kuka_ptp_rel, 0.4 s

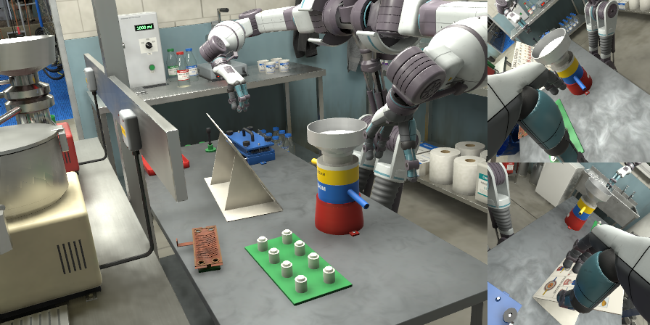R joints 85 81 -83 129 114 -60 -59, 416 -255 269, -1 4 -100, -11 99 4, 44, tips 21 26 153, 33 90 154, 9 91 154. L joints 117 93 -109 84 125 -97 -108, 425 682 305, 1 0 -100, 17 99 0, 119, tips 21 22 147, 30 -137 149, 5 -138 150. Torso joints 543. Base. Camera 1121 1533 716, -35 -88 -34, -91 40 -9

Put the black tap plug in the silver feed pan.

R: PTP_REL {A1 -3.86, A2 7.37, A3 0.69, A4 -6.16, A5 4.50, A6 0.19, A7 -9.94}
R: GRIP(44.6)
